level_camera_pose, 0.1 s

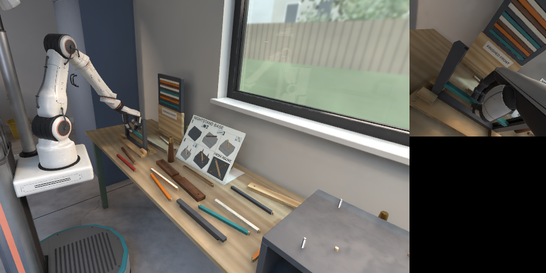R -465 579 1473, 7 100 3, 75 -7 66, 8, tips 20 53 176, 34 82 178, 9 82 178, -14 61 79, -31 59 72. Base. Camera 1461, 2 38 93, 100 -5 0
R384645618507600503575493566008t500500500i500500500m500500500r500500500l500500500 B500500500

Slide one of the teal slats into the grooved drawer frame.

R384652618507600503575492566000t501521492i498489496m499488495l501499501
